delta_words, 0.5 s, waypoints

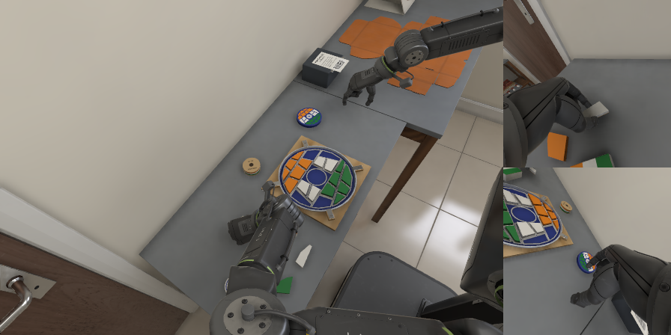R 264 642 646, 0 100 0, -99 0 12, 37, tips 12 5 105, 13 73 105, 5 37 62, -8 34 55, -18 33 50. L -97 726 290, -10 94 33, 96 0 28, 9, tips 13 -22 104, 13 -53 105, 5 -36 60, -8 -34 53, -18 -33 48. Base. Camera 757, -8 83 55, 100 9 0

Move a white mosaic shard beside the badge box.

R right 0 close 1t500500500i500500500m500500500r500500499l500500500 L right 2 down 5 tipaway 0 close 4t500498500i500502500m500500500r500500500l500500501 B500500500
